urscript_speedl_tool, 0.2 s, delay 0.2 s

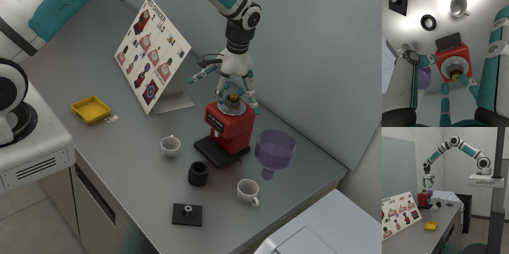R 176 707 967, 0 100 0, 55 0 83, 61, tips 0 -39 146, 111 -36 131, 22 31 146, -23 31 146, -110 -36 132. Base. Camera 975, 6 66 75, 100 -9 0

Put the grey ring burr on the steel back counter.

speedl(in_tool([0.012, 0.074, 0.106, 0.01, -0.02, 0.62]), a=5)
rq_move(157)
set_thumb([0.000, 0.000, 0.000])
set_index([0.000, 0.000, 0.000])
set_middle([0.000, 0.000, 0.000])
set_ring([0.000, 0.000, 0.000])
set_little([0.000, 0.000, 0.000])
set_base([0.000, 0.000, 0.00])
